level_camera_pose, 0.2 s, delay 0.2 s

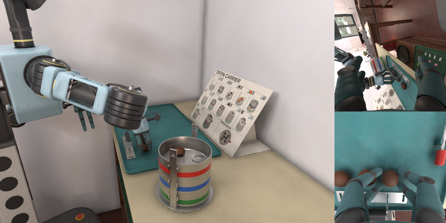R -102 497 836, 13 99 4, 31 0 -95, 32, tips 19 -24 131, 19 24 131, -19 24 131, -19 -24 131. L -373 416 944, 38 42 -82, -1 89 45, 112, tips 19 66 131, 19 -66 131, -19 -66 131, -19 66 131. Base. Camera 523, 0 38 93, 100 1 0
R475624459513599504531500405032t500500500i500500500m500500500r500500500 L407604486538542418499589545112t500500500i500500500m500500500r500500500 B500500500

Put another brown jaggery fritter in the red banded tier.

R475624459513599505531500405009t500512500i500488500m500488500r500512500
